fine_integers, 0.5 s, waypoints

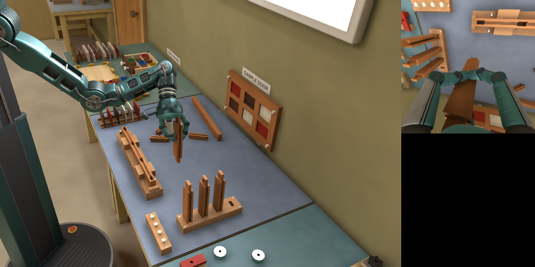R 547 201 241, 20 -7 -98, -34 93 -14, 12, tips 0 -7 146, 7 4 147, -25 14 153. Base. Camera 970 -672 939, -28 77 -57, 93 37 4
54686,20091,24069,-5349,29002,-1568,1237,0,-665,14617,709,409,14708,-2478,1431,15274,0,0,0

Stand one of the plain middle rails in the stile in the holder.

54653,20083,24113,-5347,28996,-1565,0,0,532,13844,-1388,-815,12968,1139,-694,12942,-13049,-5,13
